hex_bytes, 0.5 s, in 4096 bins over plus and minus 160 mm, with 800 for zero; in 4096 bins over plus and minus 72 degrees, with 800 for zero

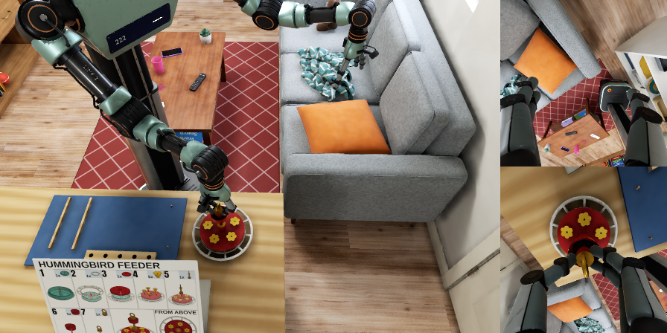R -119 937 533, -1 100 0, -92 -1 40, 18, tips 0 -18 145, 12 17 146, -12 17 146. L 329 835 1022, 0 100 0, -67 0 -74, 126, tips 0 75 145, 12 -74 147, -12 -74 147. Base. Camera 1111, -2 80 60, 100 3 0

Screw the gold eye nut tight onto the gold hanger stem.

7FD7FD8047FF7FC821D1580074B83980089282980087F829800800800800800800000800800800800800800800800800800800800
